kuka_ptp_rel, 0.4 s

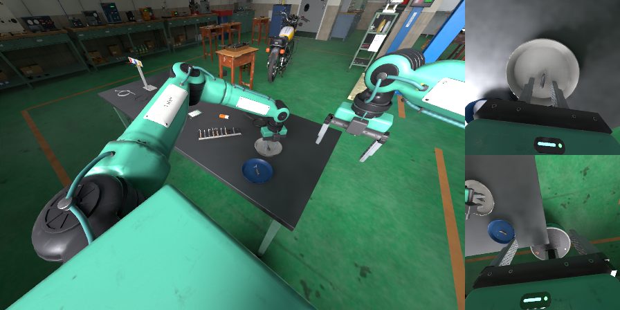R joints 106 16 -92 89 -75 93 -107, 578 10 252, 0 0 -100, 0 -100 0, 110. L joints 98 35 -120 79 102 -67 90, 688 262 22, 1 0 -100, 76 -65 0, 35. Torso joints 577. Camera 119 51 568, 54 43 -72, 62 -78 0

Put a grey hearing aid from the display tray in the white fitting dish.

R: PTP_REL {A1 0.01, A2 0.01, A3 0.00, A4 0.06, A5 0.00, A6 -0.01, A7 0.05}
L: PTP_REL {A1 0.67, A2 0.25, A3 0.35, A4 0.34, A5 0.19, A6 -0.79, A7 0.02}
L: GRIP(40.1)
